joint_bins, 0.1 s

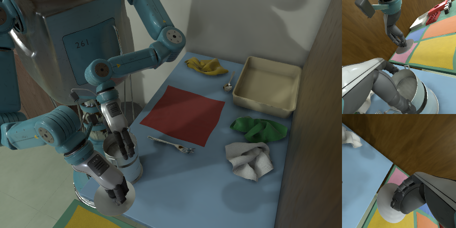R joints 36 25 -14 101 29 -87 9, 551 -257 982, 0 0 -100, 98 17 0, 16, tips 15 30 124, 20 63 125, 4 60 125. L joints 65 -5 -88 94 18 -90 86, 416 -143 956, 9 -8 -99, -98 17 -10, 96, tips 15 11 123, 21 -102 125, 4 -101 126. Torso joints 366. Base. Camera 889 -395 1582, -50 51 -70, 71 70 0

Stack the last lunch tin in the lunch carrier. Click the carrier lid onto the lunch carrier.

128 128 128 128 128 128 128 3 128 128 128 128 128 128 128 128 128 127 128 127 127 127 129 128 222 128 128 128 128 128 128 128 128 128 128 128 128 128
